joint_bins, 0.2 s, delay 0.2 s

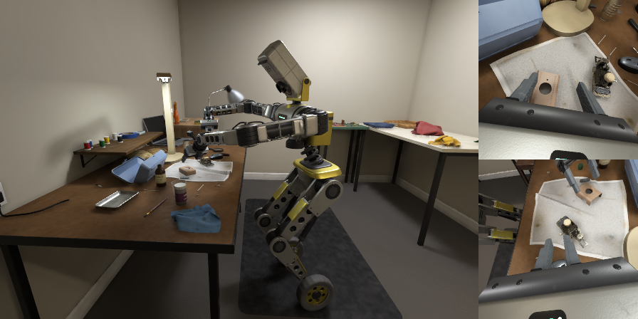R joints 106 72 -113 76 -37 83 -92, 449 -356 160, 1 72 -69, 100 -2 0, 22. L joints 82 7 -97 67 -91 30 -4, 574 -138 81, 35 -68 -65, -89 -46 0, 76. Torso joints 295. Base. Camera 550 1095 424, -19 -94 -28, -98 20 0

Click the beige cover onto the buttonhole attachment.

128 128 128 128 128 128 128 51 125 127 130 123 131 128 121 176 128 128 128 128
